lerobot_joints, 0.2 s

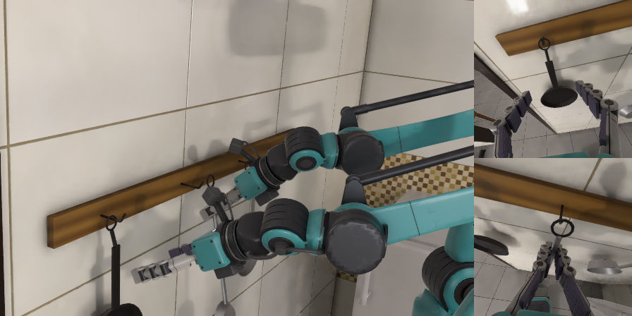R joints -26 -12 107 -33 52 46, 528 -59 1518, 74 -12 -67, -16 -99 0, 7. L joints 10 -21 114 29 35 -35, 517 191 1506, 86 -13 -50, -16 -99 -1, 91. Torso joints 489. Camera 103 1008 1949, 32 -91 -26, -93 -35 8
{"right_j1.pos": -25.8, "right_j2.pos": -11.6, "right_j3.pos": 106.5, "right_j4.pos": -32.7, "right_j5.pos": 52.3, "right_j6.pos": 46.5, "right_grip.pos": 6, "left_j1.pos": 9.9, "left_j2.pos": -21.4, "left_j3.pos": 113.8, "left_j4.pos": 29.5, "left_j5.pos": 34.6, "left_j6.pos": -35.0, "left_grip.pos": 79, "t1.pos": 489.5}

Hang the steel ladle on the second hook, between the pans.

{"right_j1.pos": -25.2, "right_j2.pos": -10.6, "right_j3.pos": 106.7, "right_j4.pos": -31.8, "right_j5.pos": 52.3, "right_j6.pos": 45.5, "right_grip.pos": 0, "left_j1.pos": 9.9, "left_j2.pos": -21.4, "left_j3.pos": 113.8, "left_j4.pos": 29.5, "left_j5.pos": 34.7, "left_j6.pos": -35.1, "left_grip.pos": 79, "t1.pos": 489.5}
